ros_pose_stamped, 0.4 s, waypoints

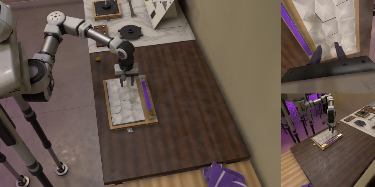R 639 70 74, -1 -2 -100, -98 22 1, 41. Base. Camera 413 -822 1154, 20 59 -78, 95 -31 0
pose: {position: {x: 0.6390, y: 0.0699, z: 0.0740}, orientation: {x: 0.625, y: -0.780, z: 0.003, w: 0.009}}
gripper: {position: 0.0414}
base: {forward: 0.0000, left: 0.0000, turn_left: 0.000}

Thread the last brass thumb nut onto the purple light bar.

pose: {position: {x: 0.6104, y: 0.1516, z: 0.0739}, orientation: {x: 0.874, y: -0.487, z: 0.004, w: 0.008}}
base: {forward: 0.0000, left: -0.0001, turn_left: 0.000}
